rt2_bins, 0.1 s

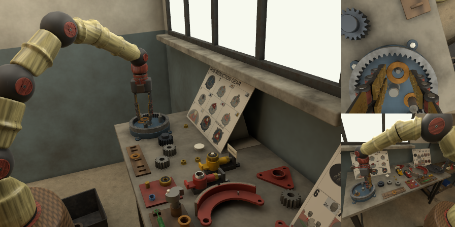R 693 231 904, -2 0 -100, -76 65 1, 41. Camera 21 -829 1432, 57 73 -39, 76 -64 -8

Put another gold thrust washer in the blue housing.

0 128 128 126 129 126 127 188
